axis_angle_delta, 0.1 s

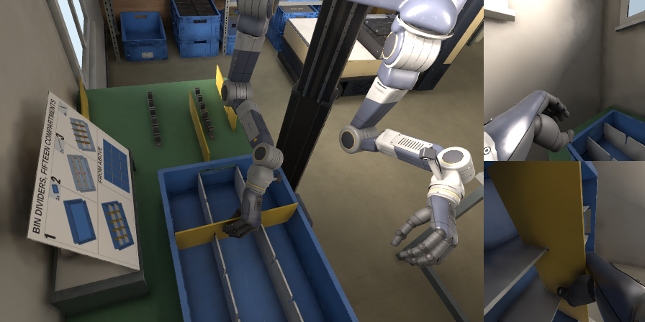R 509 -10 117, 48 -50 -72, 63 77 -12, 1, tips 13 36 125, 21 52 125, 4 52 124, -13 49 121, -27 50 109. L 468 366 343, 59 -41 -69, -79 -44 -41, 25, tips 15 -27 124, 21 -67 125, 4 -67 125, -12 -67 122, -28 -70 109. Base. Camera 900 138 905, -61 -23 -76, -47 88 11

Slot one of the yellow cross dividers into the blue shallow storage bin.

right position: 0.0 0.0 0.0; rotation: -0.09 0.11 -0.99 0.5; gripper: 0.0; thumb: -0.1 1.5 -0.5; index: 0.0 -0.8 -0.3; middle: 0.0 -0.2 -0.1; ring: 0.1 -0.3 -0.1; little: 0.0 0.0 0.0
left position: 0.0 0.0 0.0; gripper: 2.4; thumb: 0.0 0.0 0.0; index: 0.0 0.0 -0.1; middle: 0.0 0.0 0.0; ring: 0.0 0.0 0.0; little: 0.0 0.0 0.0
base: 0.0 0.0 0.0
